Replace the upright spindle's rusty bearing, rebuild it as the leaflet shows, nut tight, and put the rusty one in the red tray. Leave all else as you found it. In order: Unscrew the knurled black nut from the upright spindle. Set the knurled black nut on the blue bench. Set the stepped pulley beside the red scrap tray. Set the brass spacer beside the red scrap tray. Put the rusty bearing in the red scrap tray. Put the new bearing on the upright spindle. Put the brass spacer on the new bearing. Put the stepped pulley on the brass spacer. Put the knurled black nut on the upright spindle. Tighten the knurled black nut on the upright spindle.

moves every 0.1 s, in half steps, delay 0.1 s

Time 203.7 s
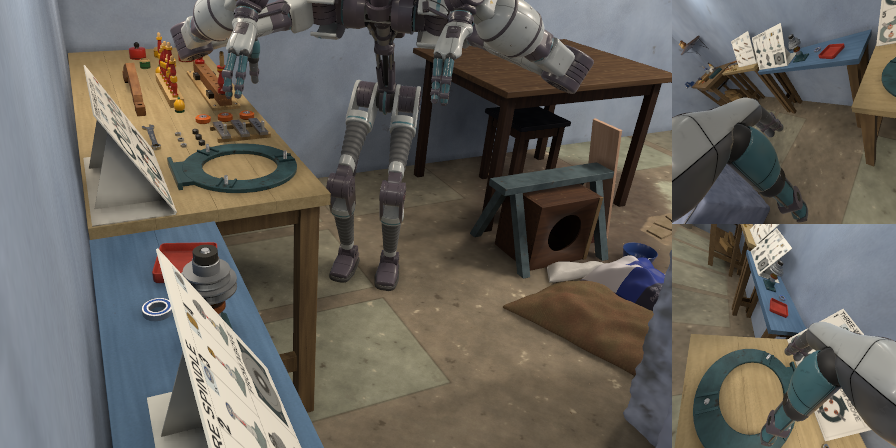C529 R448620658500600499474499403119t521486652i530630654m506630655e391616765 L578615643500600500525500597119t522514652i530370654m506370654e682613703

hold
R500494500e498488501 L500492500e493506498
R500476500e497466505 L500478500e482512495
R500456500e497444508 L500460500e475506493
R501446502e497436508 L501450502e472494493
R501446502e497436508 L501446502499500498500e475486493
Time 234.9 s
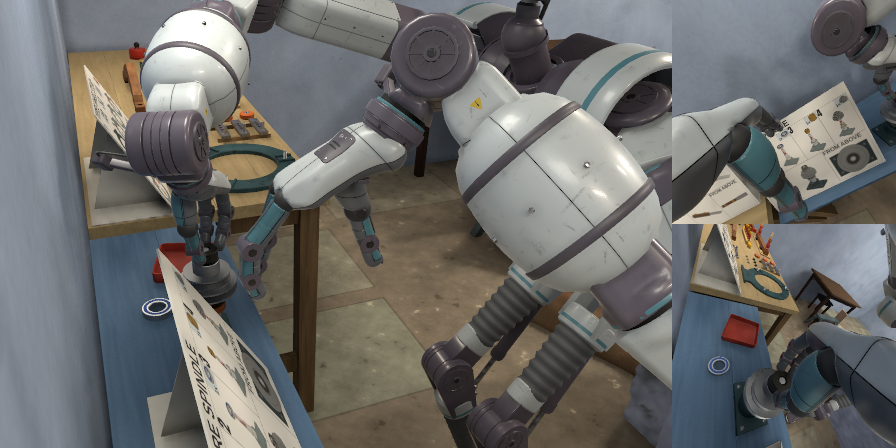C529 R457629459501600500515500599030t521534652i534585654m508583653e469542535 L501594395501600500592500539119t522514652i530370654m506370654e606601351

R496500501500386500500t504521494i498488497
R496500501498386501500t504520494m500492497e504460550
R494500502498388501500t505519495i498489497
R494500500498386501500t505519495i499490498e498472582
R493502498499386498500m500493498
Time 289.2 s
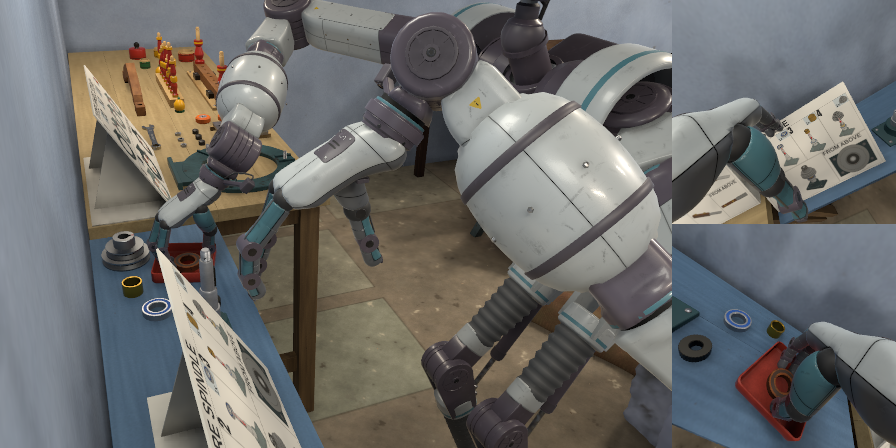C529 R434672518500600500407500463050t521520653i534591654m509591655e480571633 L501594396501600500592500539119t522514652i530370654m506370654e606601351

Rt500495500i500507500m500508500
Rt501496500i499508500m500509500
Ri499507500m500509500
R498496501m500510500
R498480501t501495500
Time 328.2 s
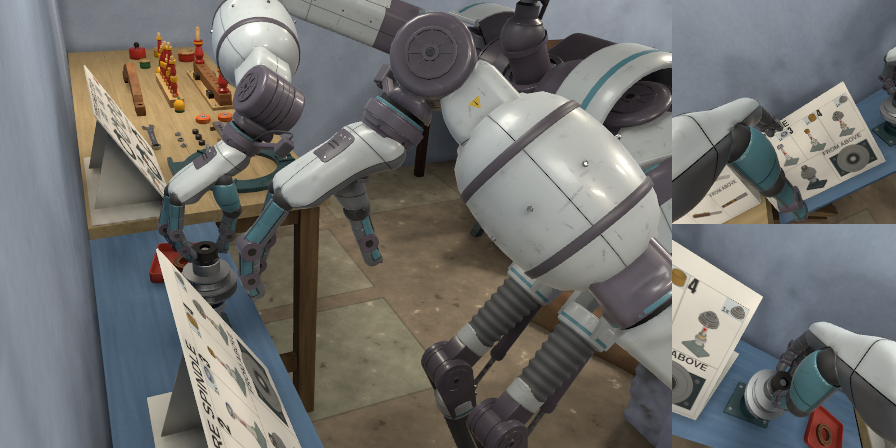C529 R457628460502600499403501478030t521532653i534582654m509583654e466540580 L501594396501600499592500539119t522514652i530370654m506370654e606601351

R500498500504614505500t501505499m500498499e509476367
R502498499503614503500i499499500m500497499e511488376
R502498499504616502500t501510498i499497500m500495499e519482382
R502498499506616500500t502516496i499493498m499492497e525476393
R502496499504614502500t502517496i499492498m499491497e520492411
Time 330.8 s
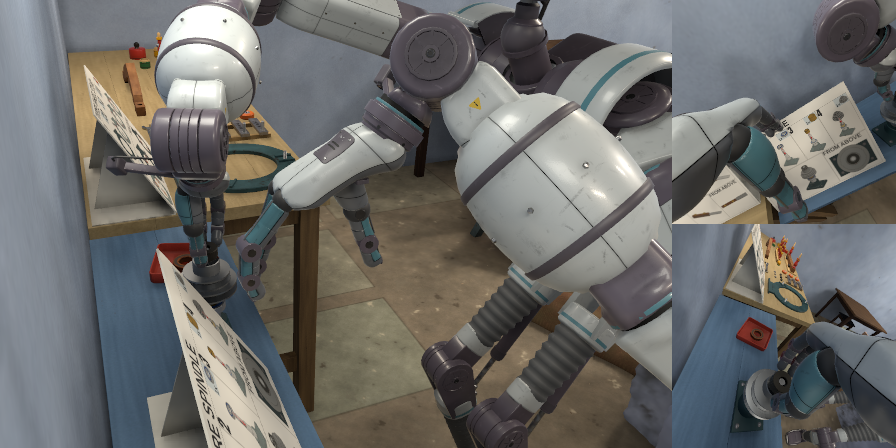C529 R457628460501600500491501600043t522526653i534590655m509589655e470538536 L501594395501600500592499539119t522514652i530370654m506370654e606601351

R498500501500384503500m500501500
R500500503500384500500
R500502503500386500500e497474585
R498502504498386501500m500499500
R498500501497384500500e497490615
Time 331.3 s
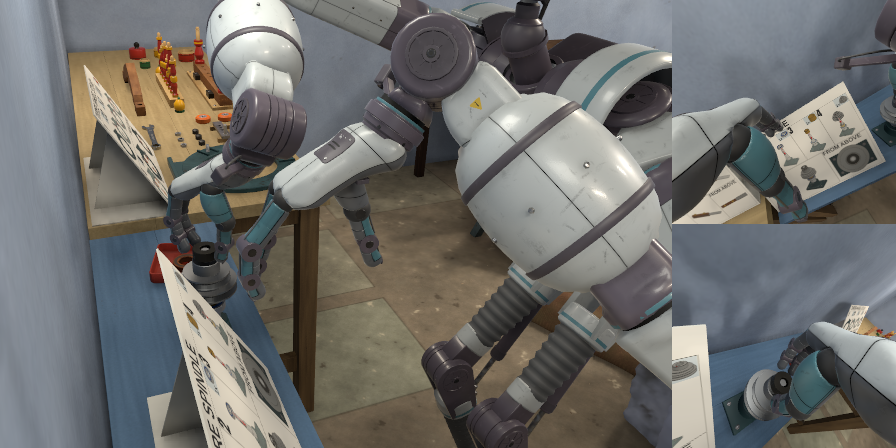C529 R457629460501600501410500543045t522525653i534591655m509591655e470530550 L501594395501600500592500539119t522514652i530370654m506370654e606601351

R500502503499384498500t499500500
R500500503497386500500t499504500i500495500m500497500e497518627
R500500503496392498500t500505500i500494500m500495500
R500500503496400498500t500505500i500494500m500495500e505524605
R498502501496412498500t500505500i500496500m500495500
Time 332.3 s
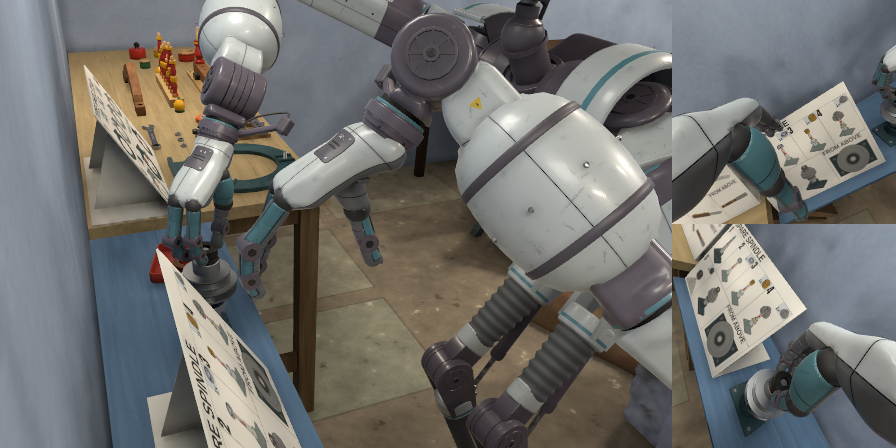C529 R457629460500600501452500412030t523532653i534582654m509583654e471533591 L501594395501600500592500539119t522514652i530370654m506370654e606601351

R497500500500566500500t501522494e475562490
R497498500498584501500t501520495i499490498m499491497e477546464
R497498500500594503500t501518496i499491498m499492498
R497498500501602504500t500516496i499492498m500493498
R497498500503608503500t500514497i499494499m500495499e495478382
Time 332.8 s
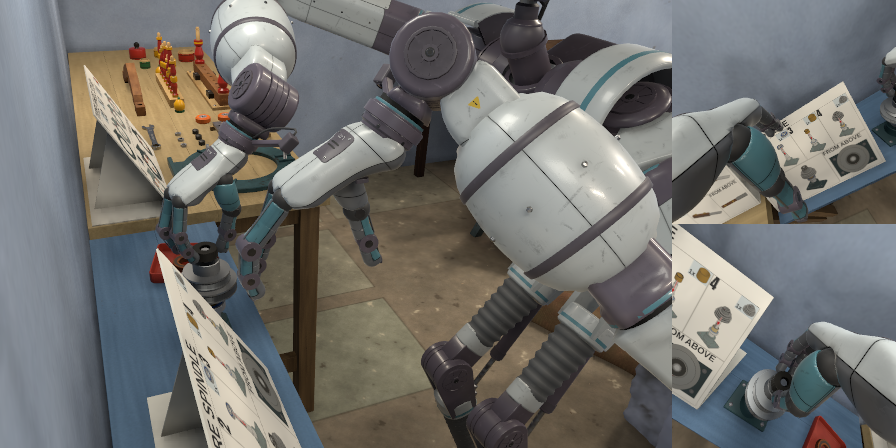C529 R457629460501600499408501462031t522532653i534582655m509583654e466542584 L501594396501600500592500539119t522514652i530370654m506370654e606601351

R498498501503612503500t500511498i499495499m500496499e503472373
R498498501504614502500t500510498i499496499m500497499e508476370
R500498500504614502500t500508498i499497499m500498499e511488379
R501498502504614502500t500506498i499498499e522474385
R501498502504614502500t501505499i499499499m500498499e525474395
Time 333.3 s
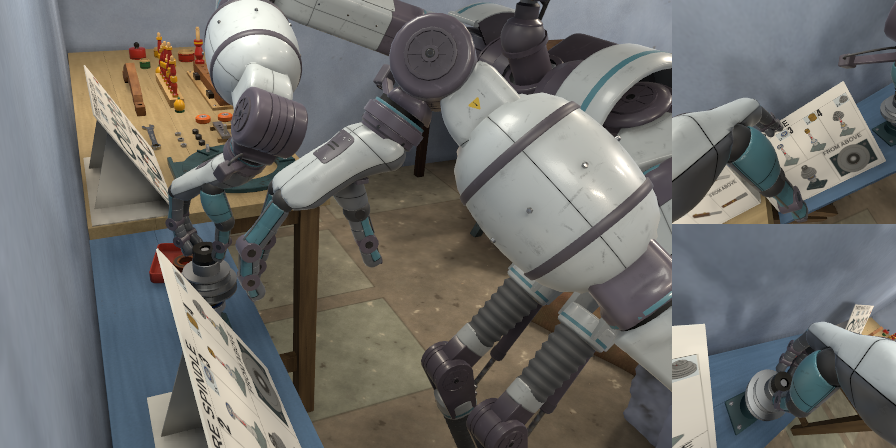C529 R456629460501600498419502559032t521531653i534582655m509584654e467538555 L501595395501600500592499539119t522514652i530370654m506370654e605601351

R503496500503614500500t501507499i499498499e517496416
R502498499503614500500t502513498i499495499m499495499
R500498500503614497500t502518496i499491498m499491497
R500498500502614499500t502520495i499489498m499490497e493536480
R500498500502614499500t501518496
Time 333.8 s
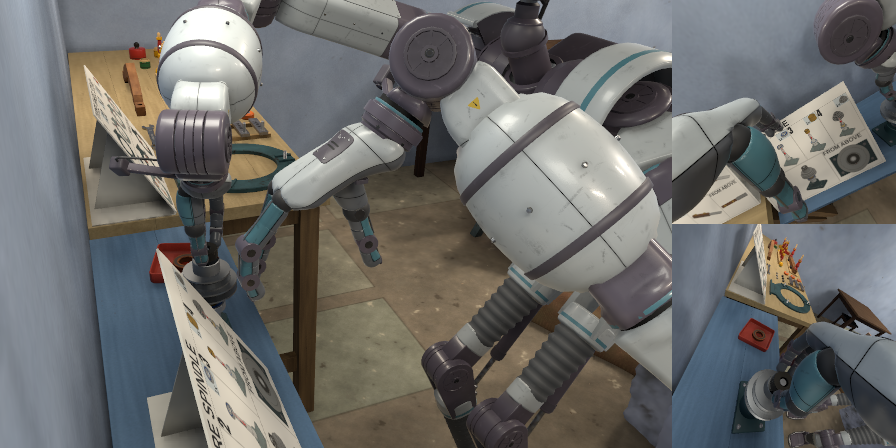C529 R456629460500600499510501600031t522532653i534583655m509584654e469539537 L501595395501600500592499539119t522514652i530370654m506370654e606601351

R503498500500610500500t501509498i499495499m500495499e489522515
R502498499499602498500t501500500i500501500m500501500
R502498499499556498500t500499500
R500500500499480498500i499501500m500502500
R503500500499420498500t500499500i499501500e510486475
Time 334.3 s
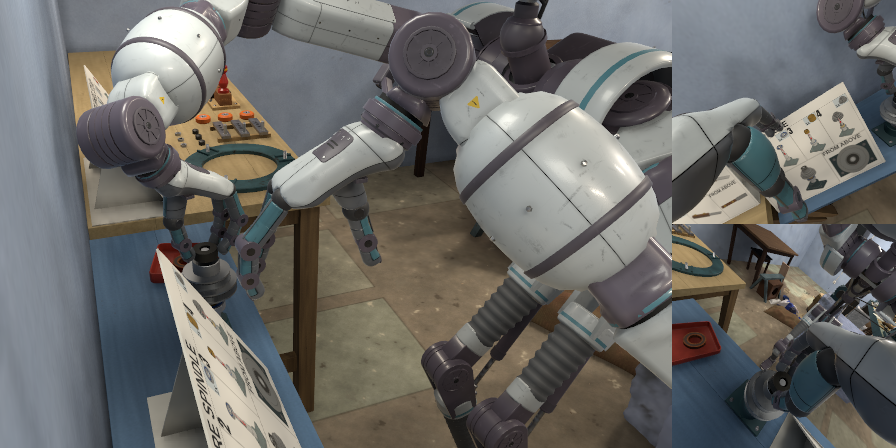C529 R456629460499600500575500566034t522530654i534584655m509585655e467545540 L501594396501600500592500539119t522514652i530370654m506370654e606601351

R503500497500394500500i500502500m500502500
R502500499501386502500t499496500i500506500m500505500e512472487
R500500503501384502500i500506499e511464504
R498500504501384502500
R498500504501384502500i500501500e505462539
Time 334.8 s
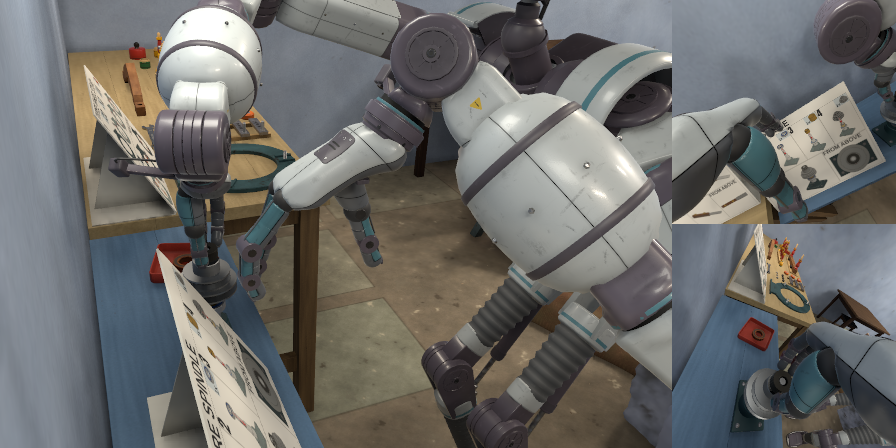C529 R457629460501600499489501599044t522526654i534591655m509590655e469540537 L501594395501600500592499539119t522514652i530370654m506370654e606601351

R498500501500384500500i500499500
R500500500500384500500e501464568
R500500503498384501500
R500498503498384501500
R498500504498384501500e495494619
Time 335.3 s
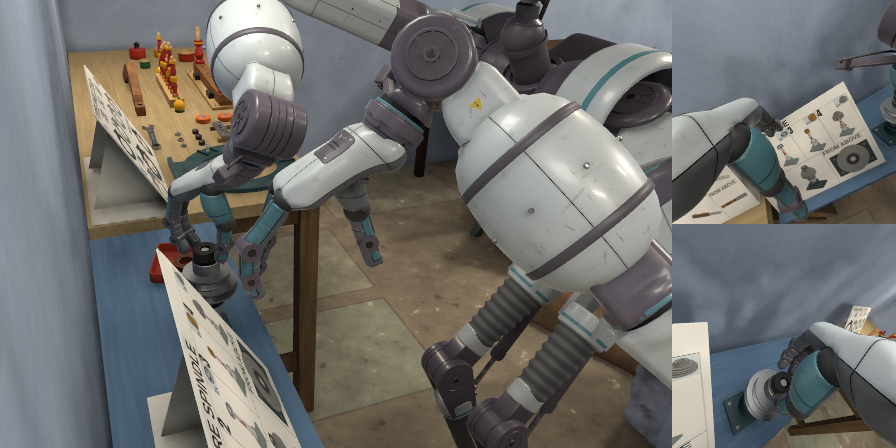C529 R457629460501600501409501541045t522526654i534591654m509591655e469531551 L501594395501600500592500539119t522514652i530370654m506370654e606601351

R498500501497384500500
R500500503499386498500t500504500i500497500m500496500e499516629
R500500503497392500500t500506500i500495500m500495500
R501500502496400498500m500495500e505526602
R500502500497412497500t500505500i500495500m500495500e508512576
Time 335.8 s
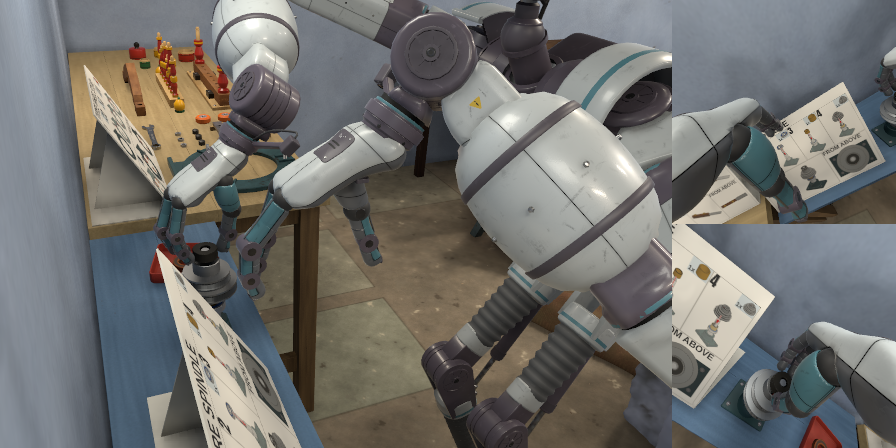C529 R457629460500600502416501446037t522529654i534587654m509587655e469533580 L501594396501600500592500539119t522514652i530370654m506370654e606601351

R498500501497420497500t500505499i500499500m500498499e512496550
R497498500496442498500t501518495i499493498m500493497
R497498500497470500500t502529491i498488497m500488495
R497498500497508500500t501527491e495516507
R499498498498544501500t500527492i499488497m499487496e483544499
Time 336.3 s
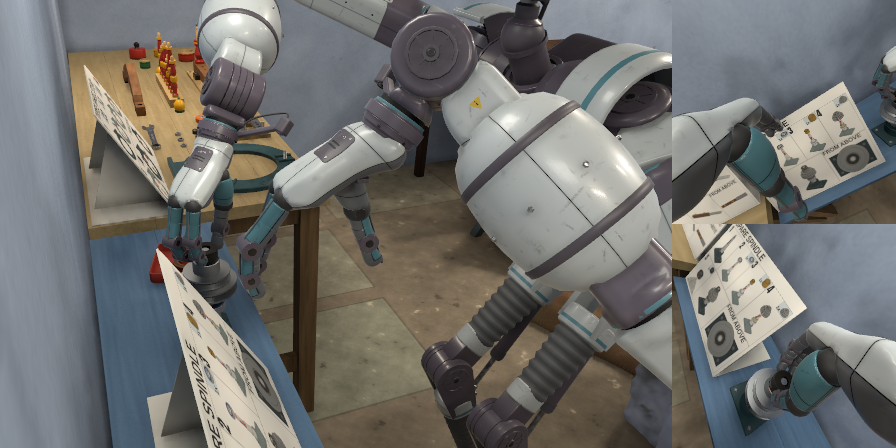C529 R457629460500600501451501413030t523533653i533583654m509584654e470534591 L501594396501600500592500539119t522514652i530370654m506370654e606601351

R499498498498570501500t500525492i499489497m499488496e475562487
R496498498498586501500t501523493i499490497m499489496
R496498498500594503500t501519495i499493498m500491497
R497498500503602503500t501517496i499494499m500492498
R497496500503610503500t500516496i499495499m500493498
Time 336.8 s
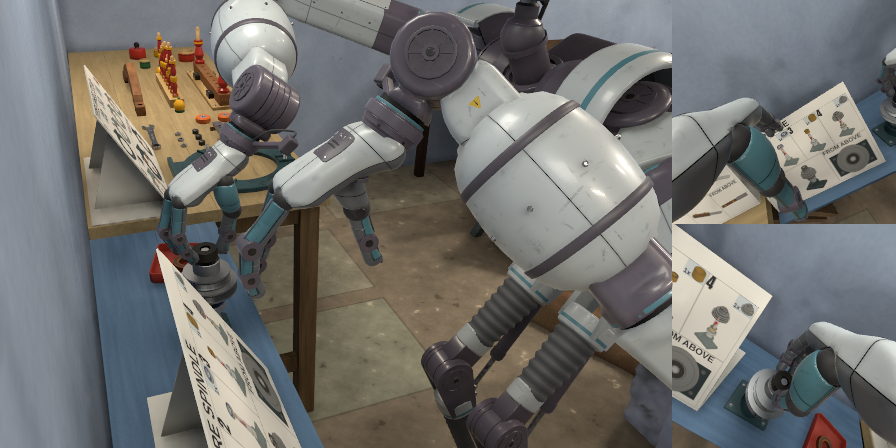C529 R457629460502600499407501464030t522533653i534583654m509584654e466542583 L501594396501600499592500539119t522514652i530370654m506370654e606601351

R497496500504614505500t500515497e503474367
R497496500504616505500t500514497i499496499m499494498e508476370
R500496500505616503500t500513497i499497499e518470375
R500496500504614502500t501512497m499495498e526466384
R500496500504614502500t501511497i499498499e522482404
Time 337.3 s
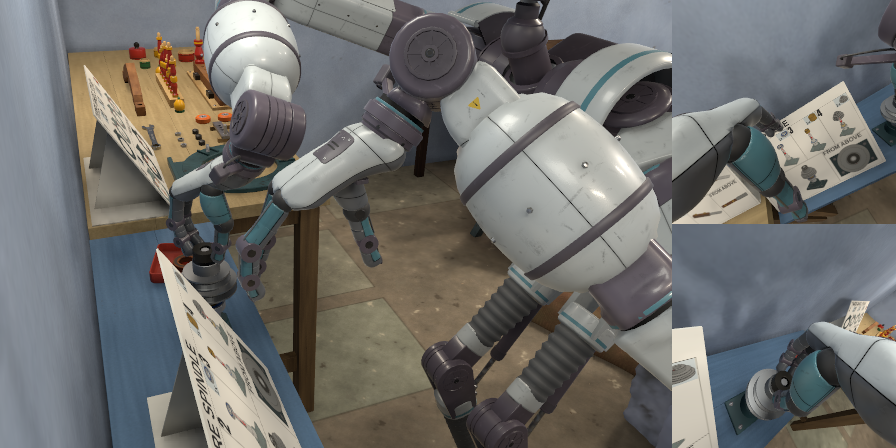C529 R457629460501600498422502562031t522532653i534583654m509584654e467538553 L501594395501600500592499539119t522514652i530370654m506370654e606601351

R501496502504614502500i499497499
R501496502503614500500t501513497i499495499m500493498e502528448
R501496502502612499500t500517496i499493499m500491498
R501496502502612499500t501521495i499491498m500490497
R501494502502612499500t501519495i499492498
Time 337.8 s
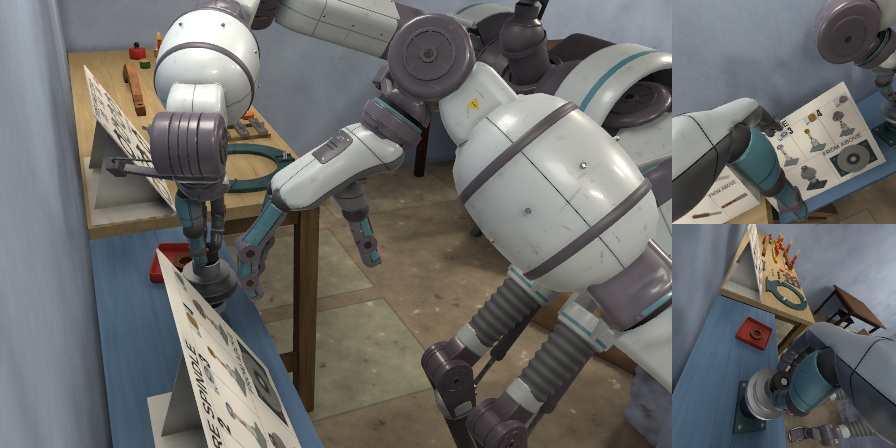C529 R456630460499600499514501599031t522532653i534583654m509584655e469540537 L501595395501600500592499539119t522514652i530370654m506370654e606601351

R503496500500608500500t500518495e489522523
R503496500500600500500t500515497i499494499m500493498
R503494500499570498500t500513497i499496499m500494498
R503496500499530498500t499511497
R502496499499506498500t499510498i500498499m499495498
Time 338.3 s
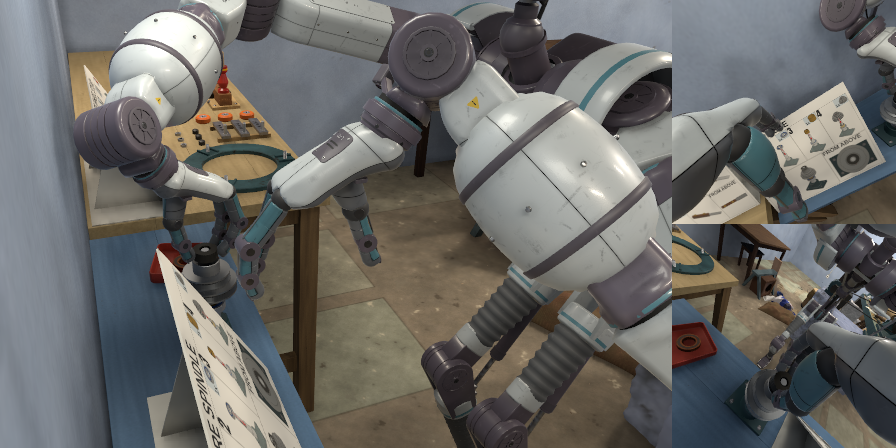C529 R456630460500600500582500558031t522532653i534583654m509584655e466546541 L501594396501600500592500539119t522514652i530370654m506370654e606601351

Rt500508498m499496498
Rm500496499
Rt500503500i499499500m500498500
R503494500t499500500i499500500m501500500
R503494500498470501500t500499500
R502496499500432500500i500501500m500501500e512484468
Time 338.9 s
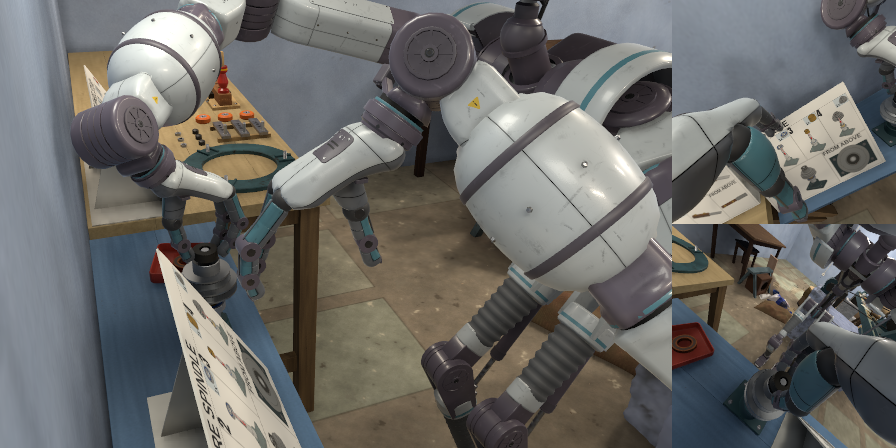C529 R456629460500600500582500557034t522530654i534584654m509585655e466547542 L501594396501600500592499539119t522514652i530370654m506370654e606601351

R503500497500404500500t500500499m500502500
R502500499501392502500t499499500i500502500m500503500
R500502500501386502500t499495500i500505500m500506500e512470489
R500500503501384502500i500506500m500504500
R500500503501384502500e510456520
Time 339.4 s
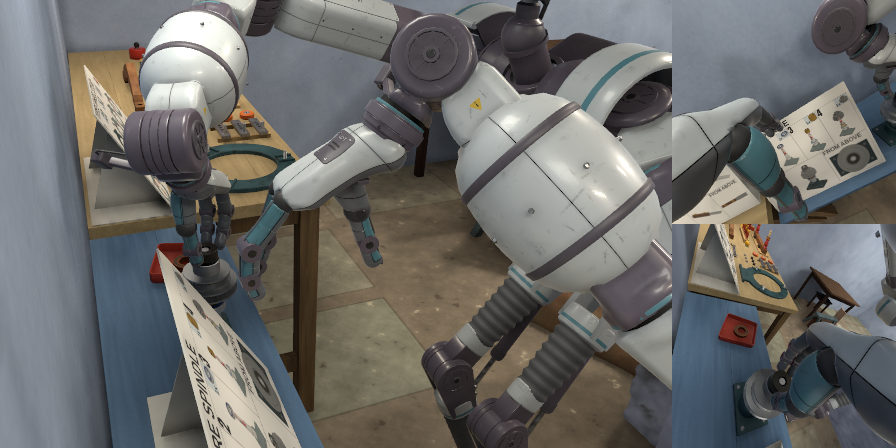C529 R457629460501600499516501599039t522528654i534588654m509588655e468542536 L501594395501600500592499539119t522514652i530370654m506370654e606601351

R500500503500384503500t500499500i500501500e518432532
R498500501500384503500i500499500e518428545
R500498503500382500500e502460575
R500502503500382500500
R497502503498384501500
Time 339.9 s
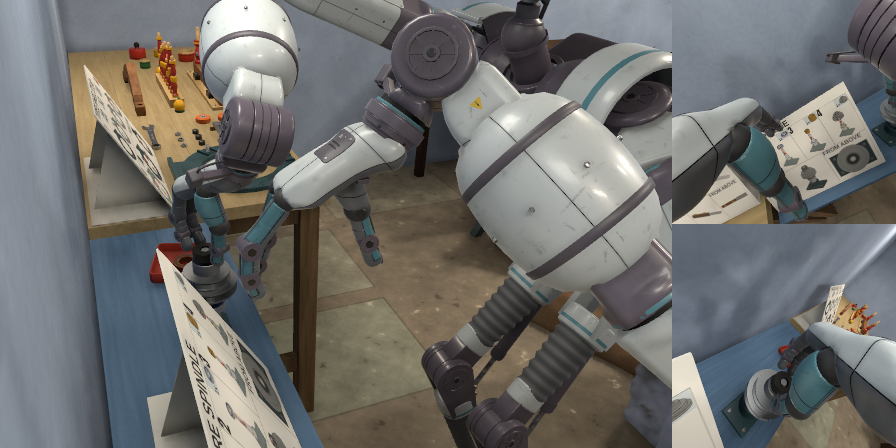C529 R457629460501600500423500564045t522525653i534591655m509590655e471529547 L501594395501600500592500539119t522514652i530370654m506370654e606601351

R497502503497384500500
R500500503497384500500t500502500m500498500e496510629
R501500502497388500500t500505500i500496500m500495500
R501500502497394500500t500506500i500495500m500494500e502522615
R500502503499402498500t500505500i500495500m500494500
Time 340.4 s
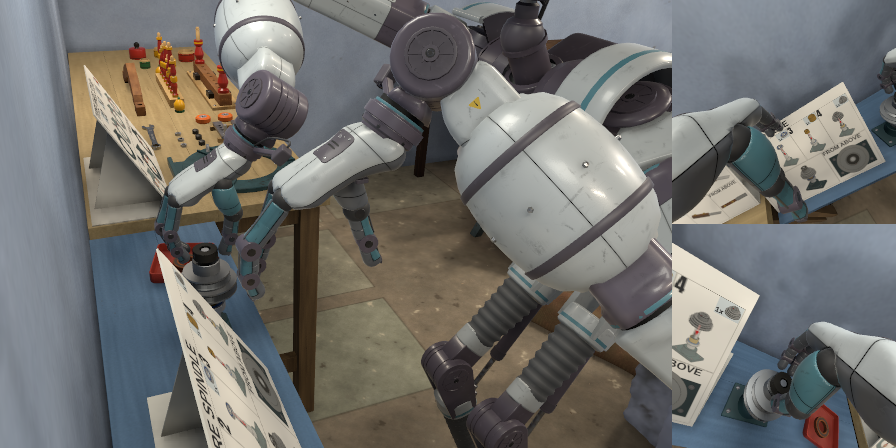C529 R457629460500600501406501467042t522527653i534590655m509588655e469531575 L501594396500600500592500539119t522514652i530370654m506370654e606601351

R498500501499414498500t499500500i500495500e508508570
R498500501497424497500t500512497i499496499m499495498e510500547
R500500500496446498500t502525492i499490497m499490495
R500500500t503531490i498487496m499487494
R500500500497512500500t502526492i499489497m500489496e495516507
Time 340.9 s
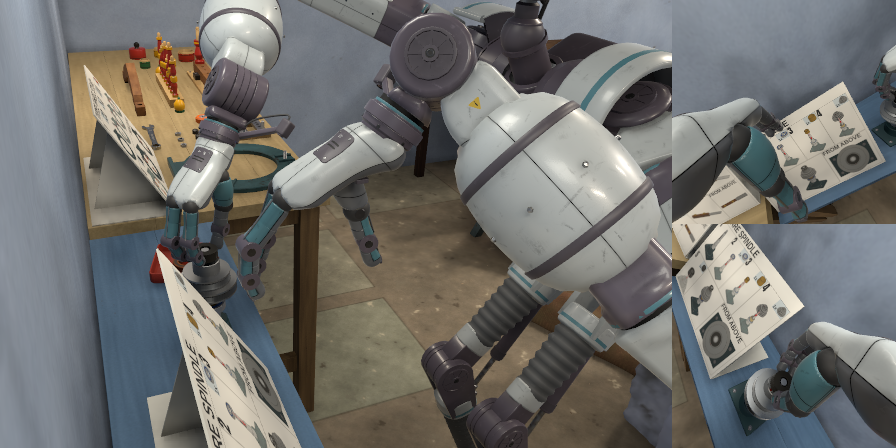C529 R457629460500600501450501414031t522532653i533584654m509582654e471533590 L501594396501600500592500539119t522514652i530370654m506370654e606601351

R499498498500546500500t502526492i499488497m500488496e483544496
R499498498501570502500t502525493e474562483
R499498498500586503500t502523494i498490498m500489497
R499498498500596503500t501519495i498492498m500491497
R500498497501604504500t501516496i498493499m500493498
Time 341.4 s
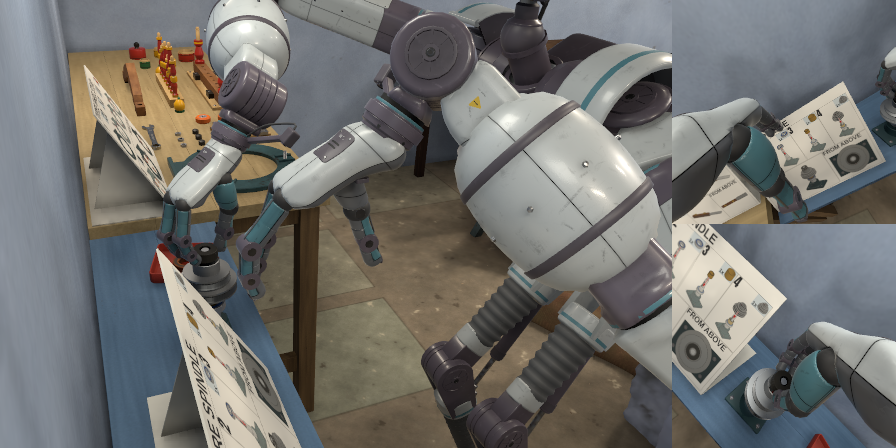C529 R457629460502600500418501442030t522533653i534583654m509582654e467542587 L501594396501600500592500539119t522514652i530370654m506370654e606601351

R499498498503612503500t500514497i499495499m499495498e495482376
R499498498503614503500t500511498i499496499m500496499e506470367
R499498498504614505500t500510498i499497499
R500498500505614503500t501509498m500497499e513486379
R500498500504614502500t501508499i500498500m500497499e521478388
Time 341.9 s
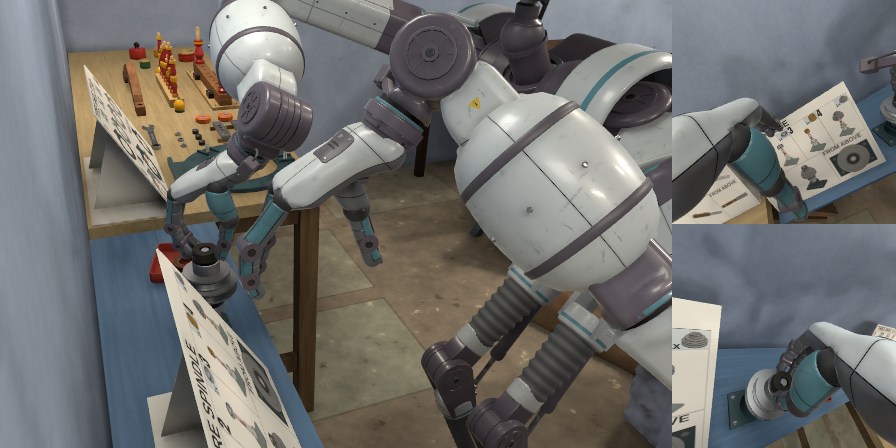C529 R457630460501600498407502537031t521531653i533584654m509582655e466538559 L501594395501600500592499539119t522514652i530370654m506370654e605601351

R500496500504614502500t502509498i500497499e524480399
R500496500504614502500t502511498m500496498e514504422
R499498498503614500500t502510498
R497496500502614499500t501511498i499494499m500494498e495536467
R498496501502614499500t501513497i499493499m500492498
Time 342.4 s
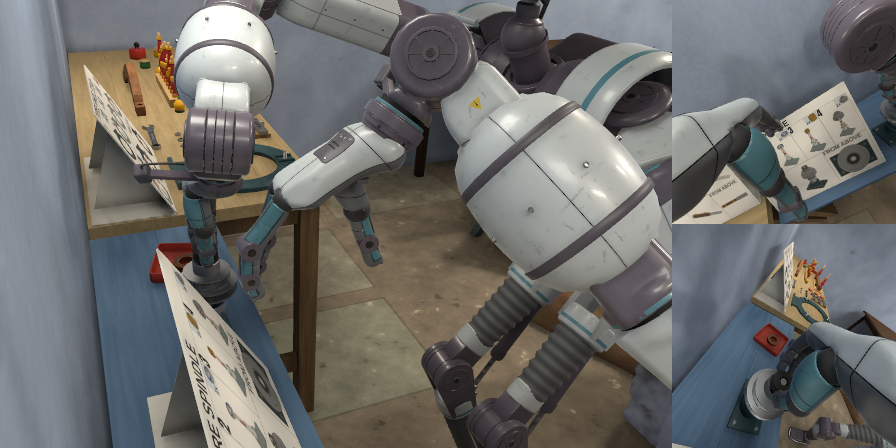C529 R457630460499600499484501599032t521532653i534585654m509583655e469538538 L501594395501600500592500539119t522514652i530370654m506370654e606601351

R498496501502614499500t501512498m500493498e491526502
R500496500502608499500t501505499i500498499m500497499
R500496500502596499500t501500500i500501500m500501500
R498496501500536497500t500499500i500501500
R500498503499460498500i500502500m500501500
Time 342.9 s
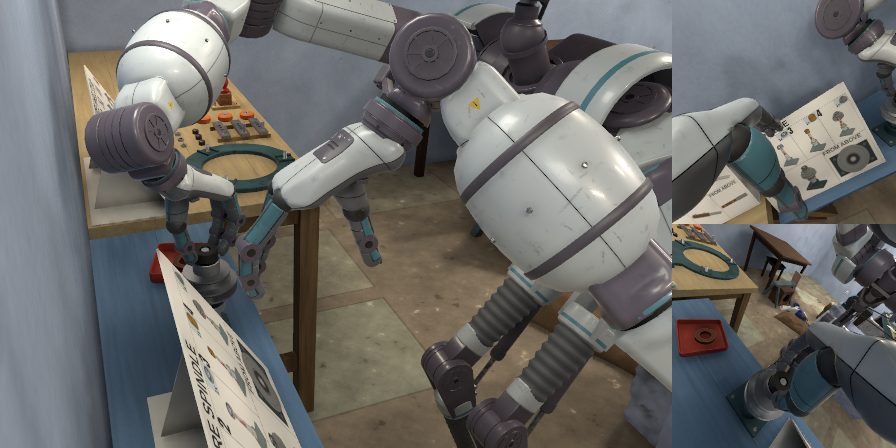C529 R456630460499600501574500568033t521531653i534585654m510583655e467545539 L501594395501600500592500539119t522514652i530370654m506370654e606601351

R503500500499410498500t500499500m500501500e512482474
R503500497500390500500t500498500i500503500m500503500
R500500500501386502500t500495499i500505500m500507499e514466488
R500502503501384502500i499504500m500505499
R500500503501384502500t500497500i499502500e507462526
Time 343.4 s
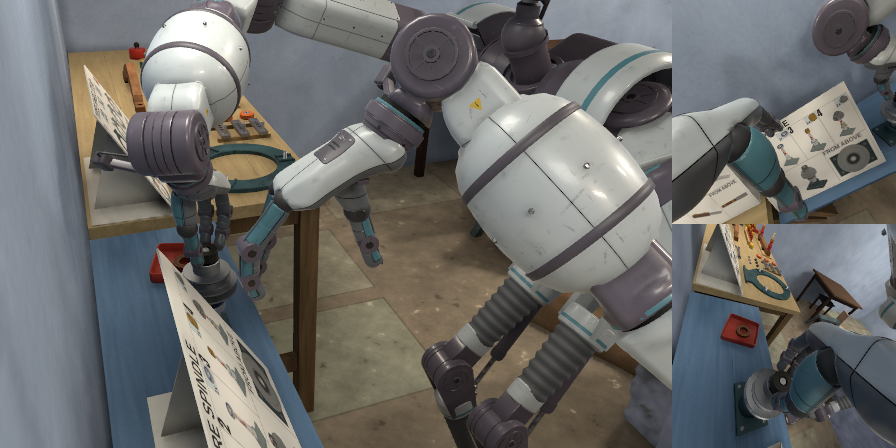C529 R456629460501600499514501599040t521528653i534589655m509588655e469541536 L501595395501600500592499539119t522514652i530370654m506370654e606601351

R500500503501384502500
R500500503498384501500e502462560
R500502503498384501500t500501500
R498500501498386501500e498472592
R498500501500386500500
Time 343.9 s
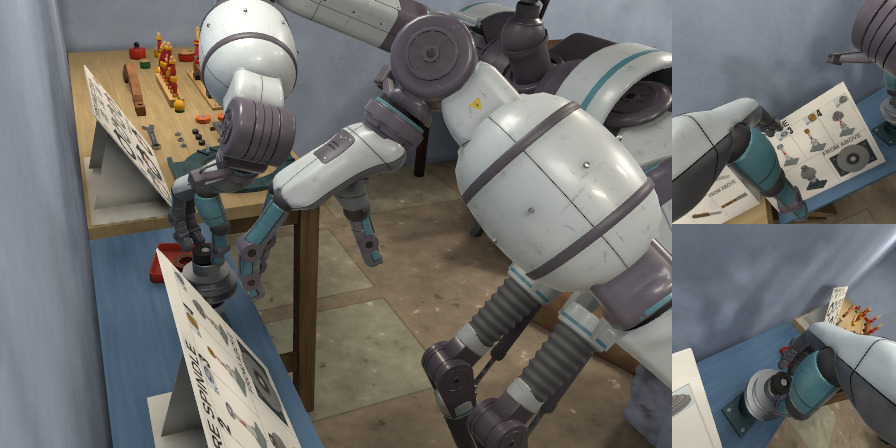C529 R456629460501600500421500562045t521525653i533591655m510591654e469532548 L501594395501600500592500539119t522514652i530370654m506370654e606601351

R498500501499384498500e496496620
R500502503497384500500t500501500i500499500
R501502504497388500500t500504500i500496500m500496500e499520629
R500500503496394498500t500505500i500495500
R500498500497404497500i500495500m500496500e505522594
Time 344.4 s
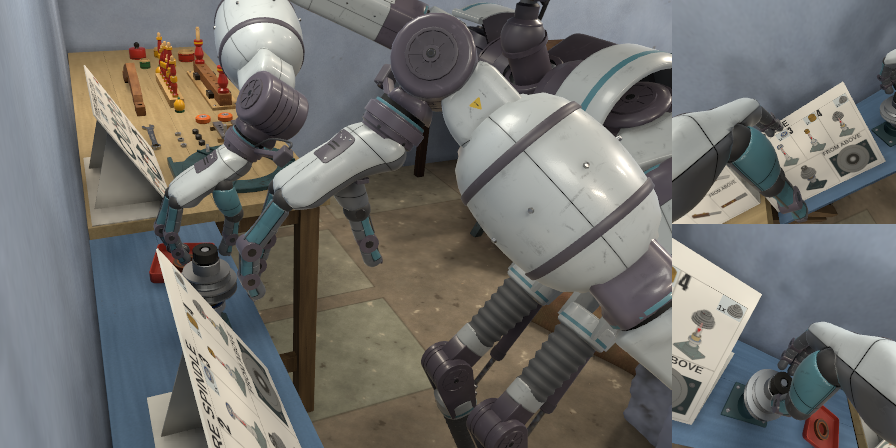C529 R457630460500600502406500465043t522527653i533589655m510590654e469532576 L501594396501600500592500539119t522514652i530370654m506370654e606601351

R498502501497416497500t500499500i500495500m500496500e510506566
R500500500497426497500t500503500i500499500m499499500e511494543
R500498500496450498500t501517496i499493498m499494498
Rt503531491i499487496m499488495
R498502501499520498500t503535487i498485495m499485494e491526505
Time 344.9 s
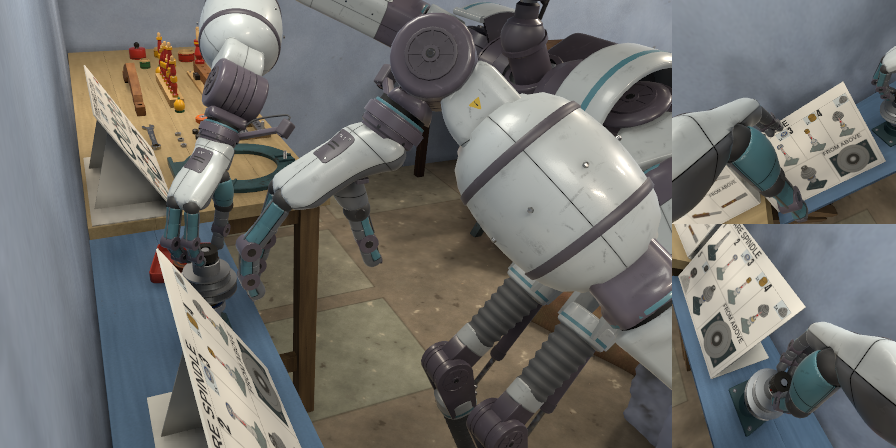C529 R457629460500600501451501413033t522531653i533583654m509585654e471533590 L501594395501600500592500539119t522514652i530370654m506370654e606601351

R497500500500554500500t502532489i498486496m499487495e479556497
R497500500498576501500t502531490i498485496m500485495e476558476
R497500500498590501500t502529491i498486496m500486496
R497500500500598503500t502525493i499487497m500488497
R497500500503606503500t501521494i499491498m500491497
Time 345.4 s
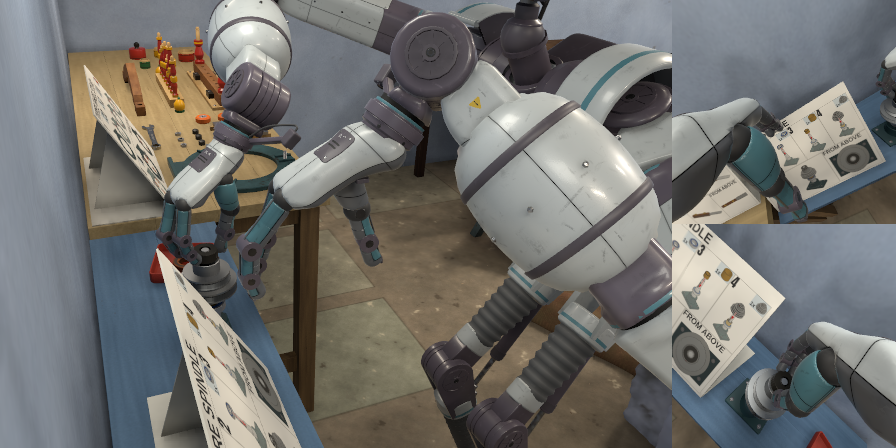C529 R457629460501600499416501445030t522533653i534582654m509584653e467542586 L501594396501600500592500539119t522514652i530370654m506370654e606601351

R497500500503612503500t500517496i499493499m500493498e495484376
R497500500503616503500t500514497i499495499m500494499e506472367
R498498501504616502500t500511498i499496499m500496499
R500498500504614502500t501510498i499498499m500497499e519472379
R500500500504614502500t501508498m500497499e526468387
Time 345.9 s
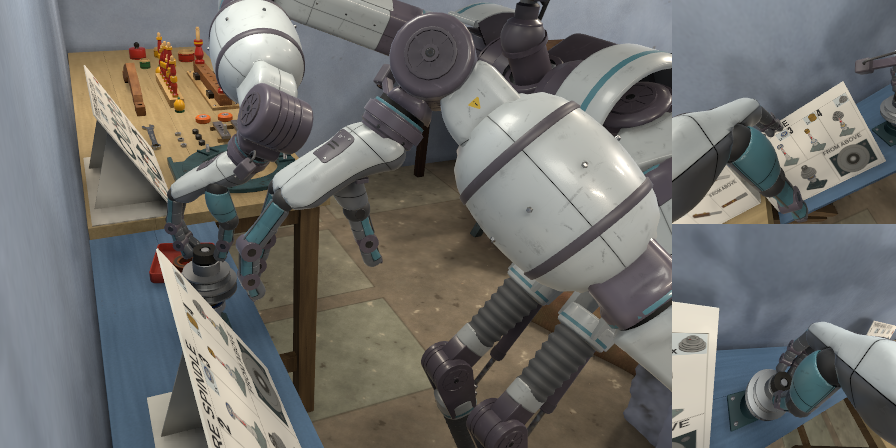C529 R457630460501600498409502541031t521531653i534582654m509584654e466539558 L501594395501600500592499539119t522514652i530370654m506370654e605601351

R500498500504616502500t501507498i499499499m499498499e520488405
R500498500504616499500t501509498i499497499m499496499
R500498500504614499500t501513497i499494499m499494498e499536453
R500498500502614499500t502520495i499490498m500490497
R501498502500614500500t502522494i499489497m500489496e492530491
